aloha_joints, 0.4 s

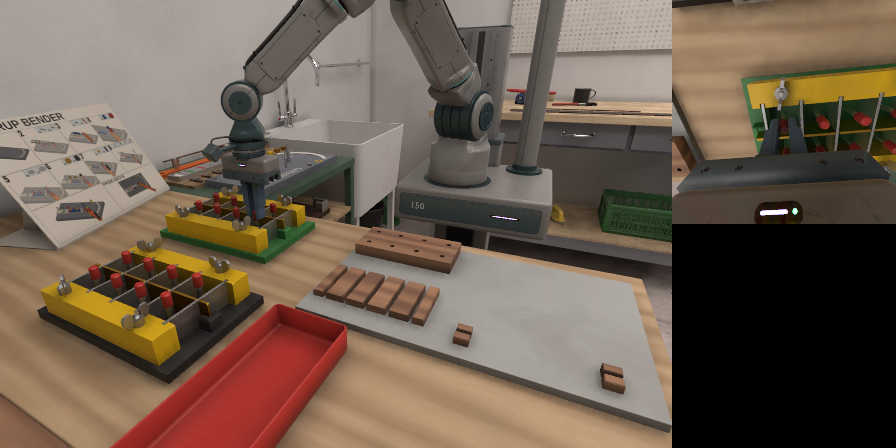R joints 18 38 -28 100 23 47 -56, 465 -329 79, 0 -1 -100, -2 -100 1, 12. Torso joints 505. Base. Camera 1043 167 371, -81 -43 -40, -46 89 -3
[0.318, 0.665, -0.493, 1.753, 0.400, 0.823, -0.980, 0.11, 0.505, 0.000, 0.000, 0.000]

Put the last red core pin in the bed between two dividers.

[0.322, 0.674, -0.487, 1.754, 0.405, 0.812, -0.984, 0.00, 0.505, 0.000, 0.000, 0.000]
